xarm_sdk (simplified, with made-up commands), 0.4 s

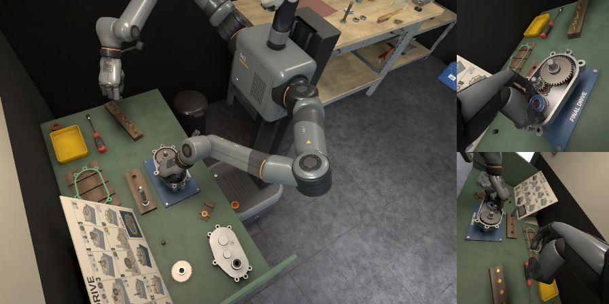R 569 -191 1069, 1 0 -100, 58 81 0, 7, tips 17 30 108, 25 63 109, 6 44 75, -13 40 66. L 507 116 909, -13 6 -99, -87 47 14, 23, tips 18 -19 124, 26 -71 125, 6 -45 63, -14 -42 57. Base. Camera 678 600 1807, -37 -44 -82, -85 52 10
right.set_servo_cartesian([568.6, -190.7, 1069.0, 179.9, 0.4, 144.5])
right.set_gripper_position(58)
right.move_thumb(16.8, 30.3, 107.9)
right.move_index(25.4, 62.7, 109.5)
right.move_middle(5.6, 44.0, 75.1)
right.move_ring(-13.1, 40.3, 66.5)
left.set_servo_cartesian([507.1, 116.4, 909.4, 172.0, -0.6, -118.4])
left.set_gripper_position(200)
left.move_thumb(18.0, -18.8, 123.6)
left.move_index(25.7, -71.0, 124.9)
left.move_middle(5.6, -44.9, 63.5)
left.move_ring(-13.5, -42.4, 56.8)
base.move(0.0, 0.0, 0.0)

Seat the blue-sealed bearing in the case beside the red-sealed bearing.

right.set_servo_cartesian([568.9, -191.0, 1069.1, 179.9, 0.4, 144.5])
right.move_index(25.7, 62.7, 109.4)
right.move_middle(5.6, 44.1, 75.2)
right.move_ring(-13.2, 40.4, 65.7)
left.set_servo_cartesian([508.1, 115.9, 909.2, 172.0, -0.6, -118.3])
left.set_gripper_position(213)
left.move_thumb(17.3, -17.2, 123.8)
left.move_index(25.7, -72.0, 124.9)
left.move_middle(5.6, -44.9, 63.4)
left.move_ring(-13.3, -41.6, 57.3)
